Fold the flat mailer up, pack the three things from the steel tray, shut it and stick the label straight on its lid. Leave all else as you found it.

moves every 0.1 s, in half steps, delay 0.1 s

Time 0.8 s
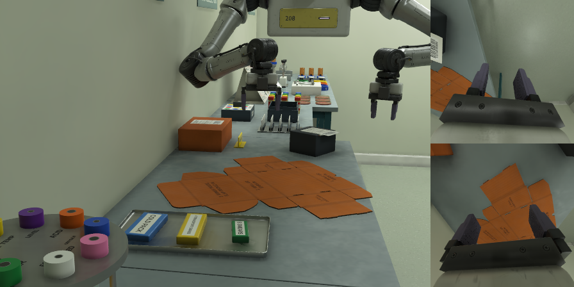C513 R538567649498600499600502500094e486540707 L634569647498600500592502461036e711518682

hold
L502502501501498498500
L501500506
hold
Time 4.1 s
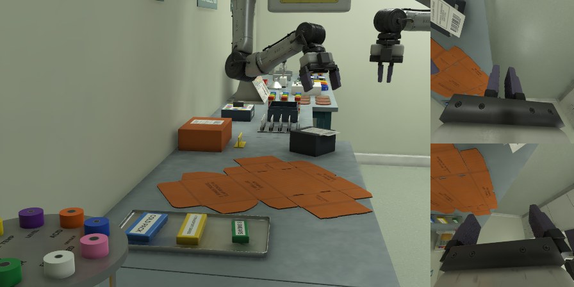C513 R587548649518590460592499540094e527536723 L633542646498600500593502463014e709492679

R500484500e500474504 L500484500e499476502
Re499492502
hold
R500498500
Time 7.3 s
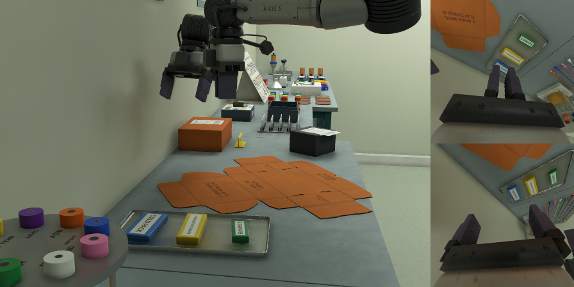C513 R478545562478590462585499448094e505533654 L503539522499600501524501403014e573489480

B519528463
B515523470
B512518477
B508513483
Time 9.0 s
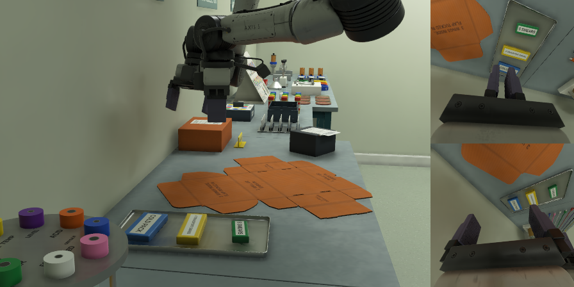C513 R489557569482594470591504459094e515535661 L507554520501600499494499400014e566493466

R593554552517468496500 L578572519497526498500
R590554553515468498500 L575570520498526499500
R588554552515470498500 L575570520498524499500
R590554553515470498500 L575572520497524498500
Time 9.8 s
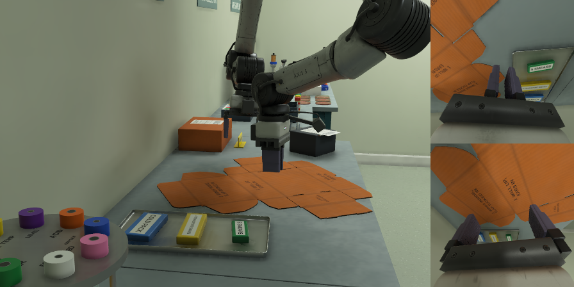C513 R527579591496599486600505504094e526534680 L538585528502600494458496409014e579501472

R586554551515470498500 L545568515498516499500e509528523
R583554548514470497500 L533568512500508500500
R569560544513474499500 L515568510
R552564533510478499500 L503560507
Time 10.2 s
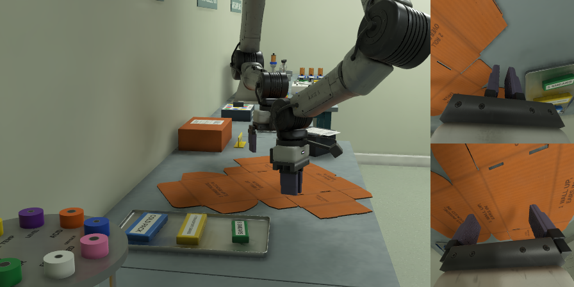C513 R545590601499600497597502526094e530534683 L547599531502600494449495414014e580507477

R533570519506488499500 L498538503
R518570509
R508552503e500502488
R502528501
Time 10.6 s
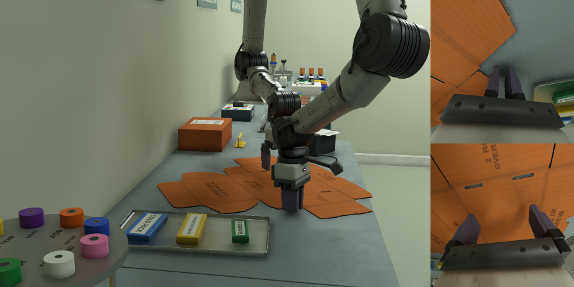C513 R551605605500600500594500533094e532535681 L547606532502600494449495414014e579510479

R498516499
R500516500 L500500500
R500516500
R500522500
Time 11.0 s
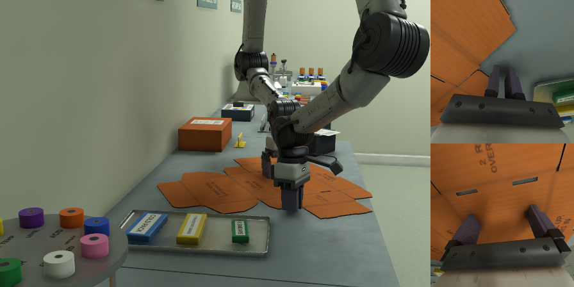C513 R551607605500600500594500533094e532535680 L547606532502600494449495414014e579510479

hold
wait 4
L503496495
hold
hold
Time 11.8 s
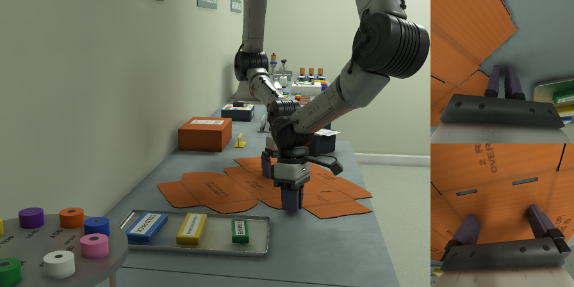C513 R551607605500600500594500533094e532535680 L547606532502600494449495414014e580509479

hold
L500504500
L500510500
L499510502
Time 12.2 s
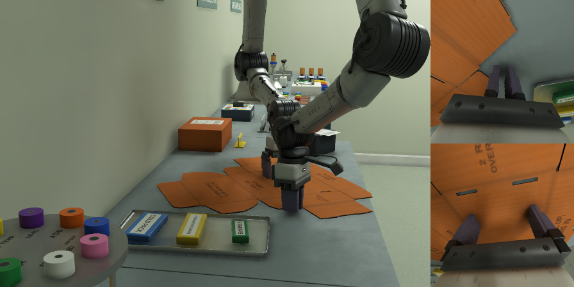C513 R551607605500600500594500533094e532535680 L547607532502600494449496414014e579510480

L499508502498500499500
L497504508
L496500514
L494488517502500501500
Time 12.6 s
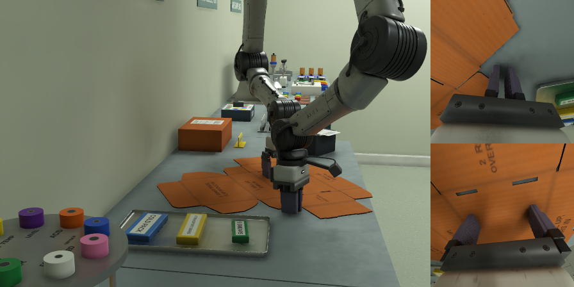C513 R551607605500600500594500533094e532535680 L547608533503600493449495414013e579511481

L493474515503500502500
L493464519510500504500
L492462523516500505500
L490464527517500506500
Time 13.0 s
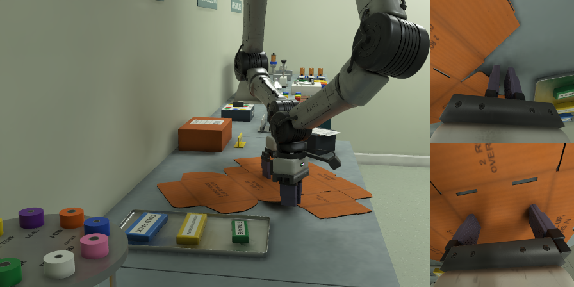C513 R551607605500600500595500533094e532535680 L546602535501600496449497414013e580509479

L490468531519502507500
L487474535517504506500
L487478539514508504500
L485482550505518503500
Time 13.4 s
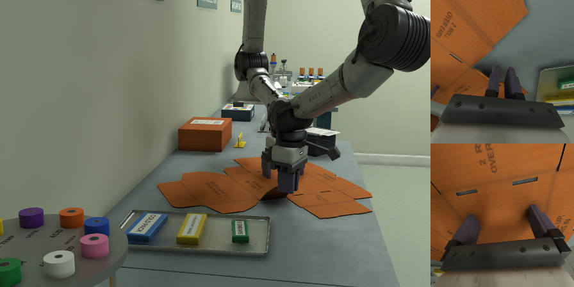C513 R551607605500600500595500533094e532535680 L544595540498600507446504416014e580507477

L485486552497528501500e464524520
L485490550493534500500e455528526
L485498545491536499500
L488508545491536499500
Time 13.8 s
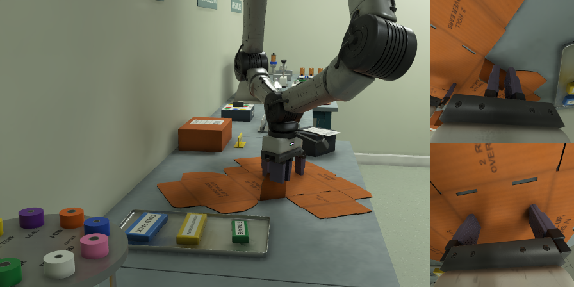C513 R551607605500600500595500533094e532535680 L541594551498600504429501430014e572512482

L488514545492538497500
L490520541496538500500
L491524537498538499500
L493530529498538499500
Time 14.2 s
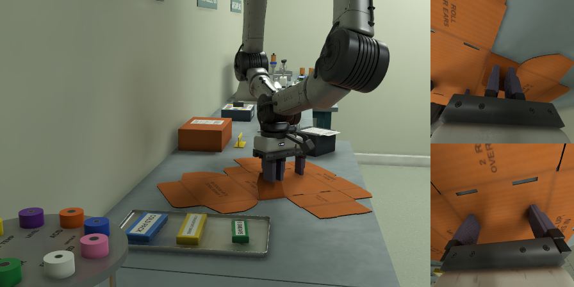C513 R551607605500600500595500533094e532535680 L538598560500600500412500452014e564518489

L493534526500536500500
L496534517500522500500
L499524509
L514482500
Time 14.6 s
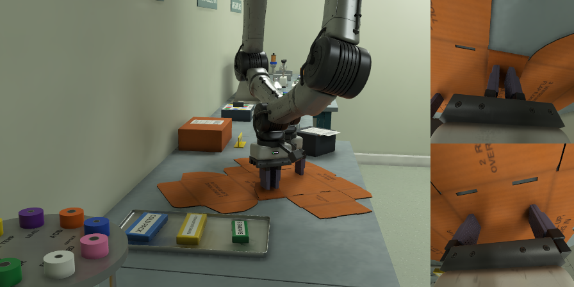C513 R551607605500600500595500533094e532535680 L537604564500600500406500467014e560521494

L531444496e512484474
L557442496500500500500
L579464498500498500500
L598490496498488499500
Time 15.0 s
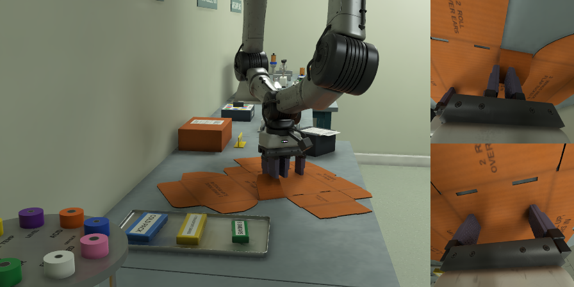C513 R551607605500600500595500533094e532535680 L547594564500600500406499467014e565518490

L603506487498476499500
L599518478496466500500
L598522470496462500500e575488491
L597524467496460500500e571484489
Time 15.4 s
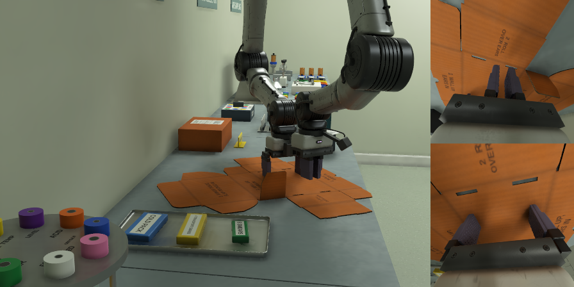C513 R551607605500600500595500533094e532535680 L568597561500600498415499447014e581517488

L596524464496460500500e570482490
L595524466496460500500e570482495
L595524466496460500500e566480497
L595524466497458501500e562480499
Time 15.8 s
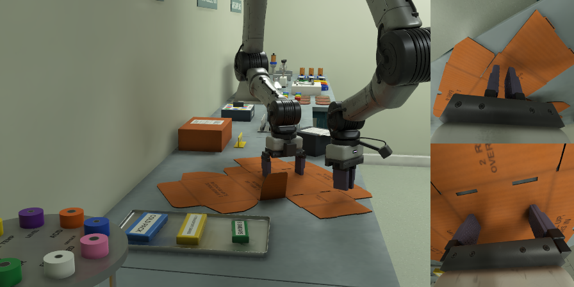C513 R551607605500600500595500533094e532535680 L587602554501600495434497425014e596514487

L591524466496462502500e555480500
L557514477497476501500
L523504491
hold
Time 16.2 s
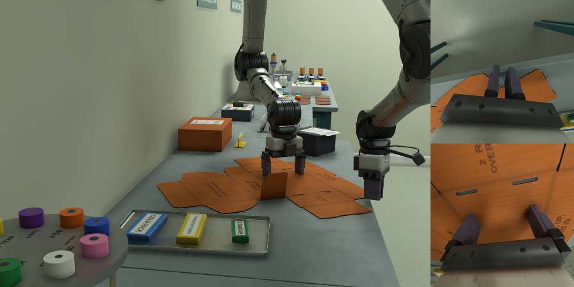C513 R551607605500600500595500533094e532535680 L600605550502600494449496414014e603511487

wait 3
L501500498
L501502498
hold
hold
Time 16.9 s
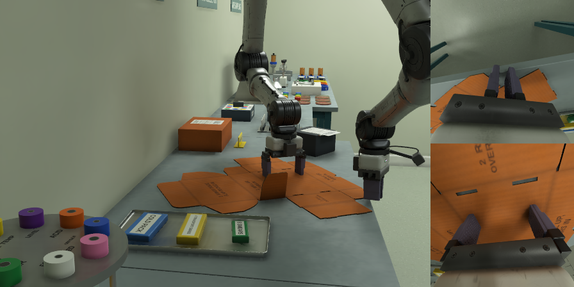C513 R551607605500600500595500533094e532535680 L600606550502600494449496414014e603511487

hold
L500506500
L499512502
L499512502
L499508502
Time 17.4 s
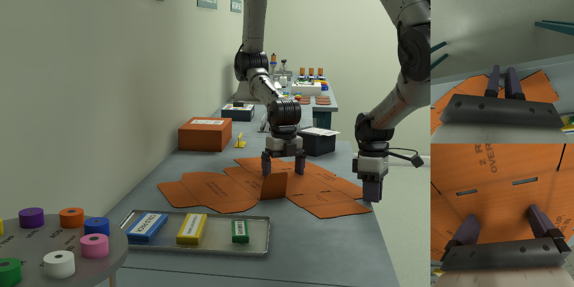C513 R551607605500600500595500533094e532535680 L599608551502600494449496414014e603512488

L497506508
L495502516
L494490517
L492476516503500502500
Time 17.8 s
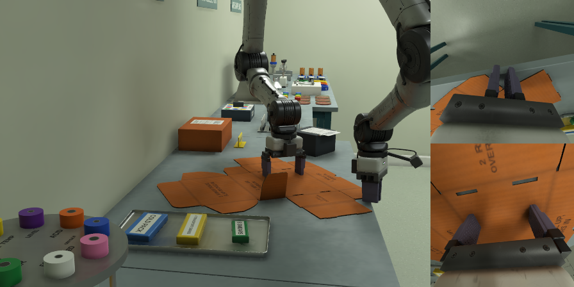C513 R551607605500600500595500533094e532535680 L599607552503600492448495415013e603513489

L492466521510500504500
L489464524514500504500
L489464529517500506500
L488468533519500507500
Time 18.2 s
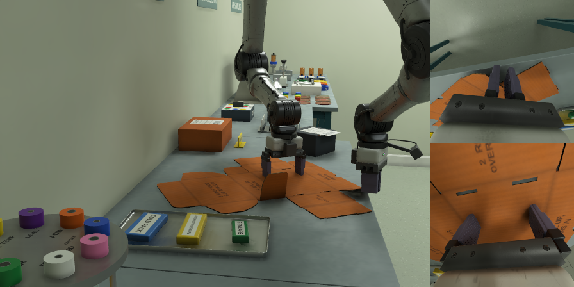C513 R551607605500600500595500533094e532535680 L598599554500600500448500414013e604510486

L485472538517502506500
L483478541516508505500
L480484549507518504500
L481488552497526501500e476536527
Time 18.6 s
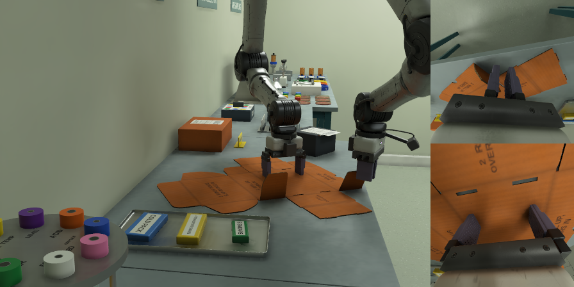C513 R551607605500600500595500533094e532535680 L595595563497600507441504419014e603510486

L483490549491534499500
L483498546491536499500
L484508544491538499500
L485514542494538498500
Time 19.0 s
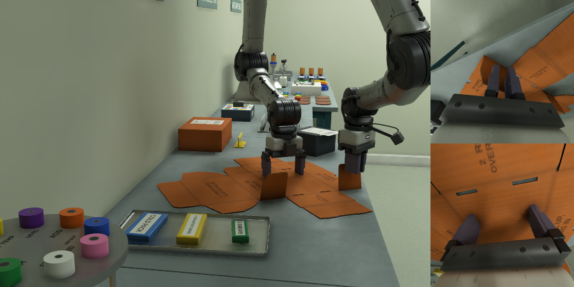C513 R551607605500600500595500533094e532535680 L592594572499600502424500435014e597519494

L485520538496538500500
L487524535498538499500
L489530529498538499500e460528534
L490536522500534500500e459524531
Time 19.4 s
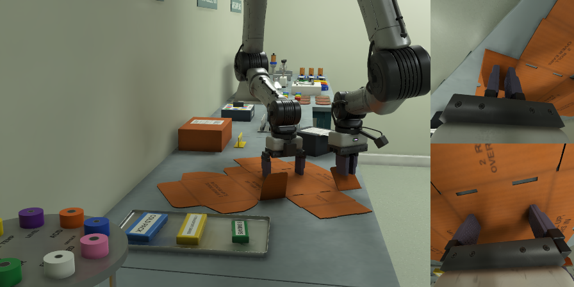C513 R551607605500600500595500533094e532535680 L588600580500600500408499461014e590525502

L495534516500522500500
L502526508500508500540
L522502500500502500540
L544480495500500500540
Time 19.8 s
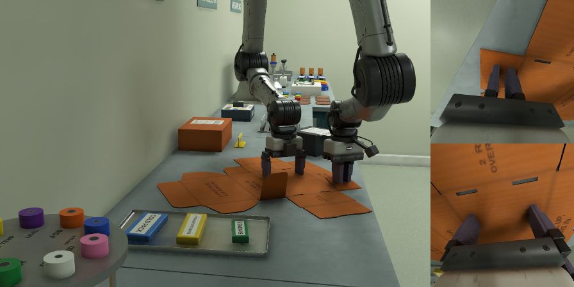C513 R551607605500600500595500533094e532535680 L589604582499600500405499468014e587528506

L559470493501500498540
L561474494500500500540
L562482497500500500540
L565486499
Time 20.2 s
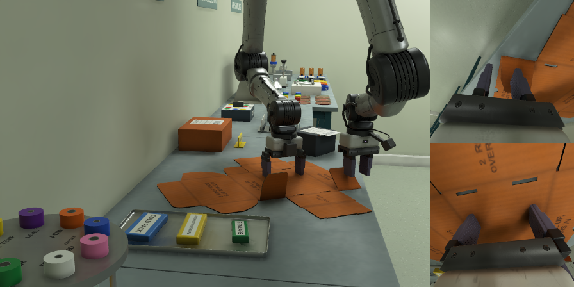C513 R551607605500600500595500533094e532535680 L601599581499600500405500468046e595525504

L567490500e529494507
L563494502e525496509
L540498500
hold
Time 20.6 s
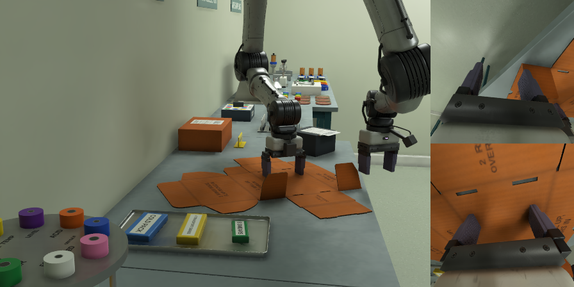C513 R551607605500600500595500533094e532535680 L613597582500600500405500468068e600524505

hold
hold
hold
hold
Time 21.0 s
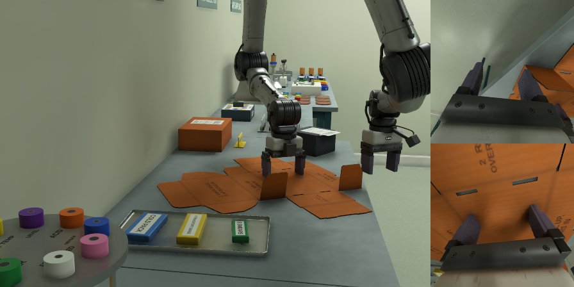C513 R551607605500600500595500533094e532535680 L613597582500600500405500468068e600524505

hold
L489498495
L476494489
L468482487
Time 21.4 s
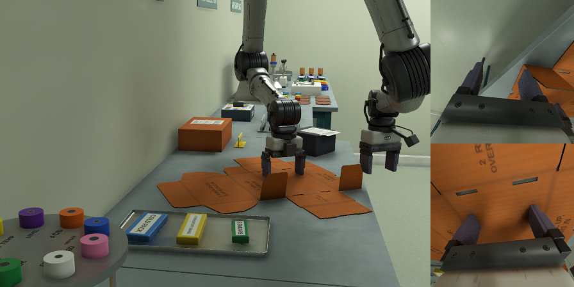C513 R551607605500600500595500533094e532535680 L610597581500600500405500468068e599524504

L469472485
L463470484
L457472482
L451476480
